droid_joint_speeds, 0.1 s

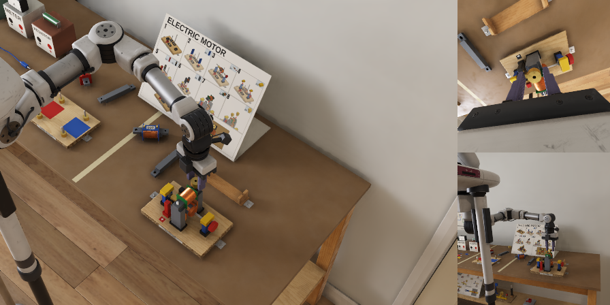R joints -3 95 93 107 85 85 -93, 547 -378 951, -1 -1 -100, -18 -98 1, 36. Torso joints 685. Base. Camera -206 -1012 2277, 52 37 -77, 63 -78 5

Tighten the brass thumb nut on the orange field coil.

[0.00, 0.00, 0.00, 0.00, 0.00, 0.00, 0.00, 1.00, 0.000, 0.000, 0.000, 0.00]
